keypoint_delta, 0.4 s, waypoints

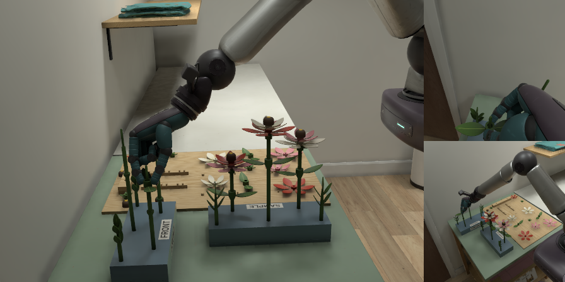R -129 344 787, -7 87 -49, -99 0 14, 3, tips 15 35 125, 16 60 126, 6 44 65, -10 42 58, -22 41 52. Base. Camera 532, -1 33 94, 100 4 0

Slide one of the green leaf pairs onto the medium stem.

R500513499496499501505499500t501508498i501493498m500500500r500499500l501499501
